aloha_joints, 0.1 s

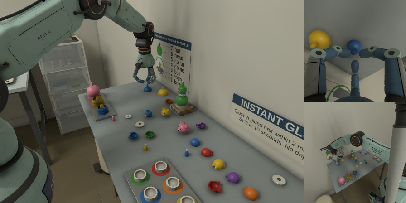R joints -33 53 58 -6 62 -70, 530 353 843, -1 -1 -100, -25 97 -1, 21, tips 0 -19 132, 16 9 132, -17 9 132. Torso joints 239. Base. Camera 145 -501 1239, 38 79 -47, 89 -45 -4
[-0.569, 0.932, 1.005, -0.106, 1.079, -1.213, 0.15, 0.000, -0.019, 0.132, 0.016, 0.009, 0.132, -0.017, 0.009, 0.132, 0.239, 0.000, 0.000, 0.000]

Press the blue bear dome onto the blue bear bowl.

[-0.568, 0.936, 1.001, -0.108, 1.075, -1.213, 0.15, 0.000, -0.019, 0.132, 0.015, 0.010, 0.132, -0.017, 0.009, 0.132, 0.239, 0.000, 0.000, 0.000]
